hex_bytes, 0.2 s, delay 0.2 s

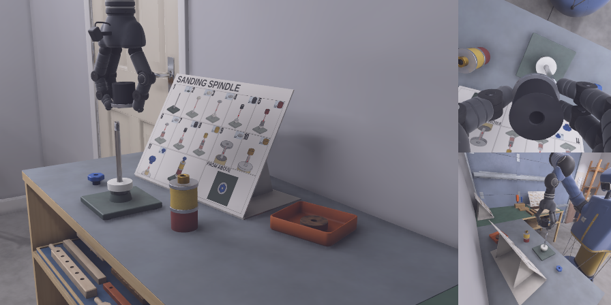R -220 180 1112, 1 100 0, -81 1 58, 50, tips 0 -37 176, 15 36 178, -15 35 178. Base. Camera 425, 0 26 97, 100 -1 0

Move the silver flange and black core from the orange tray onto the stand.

7FD8328567FA7FC7E4C50800800800800800800800800800800800800
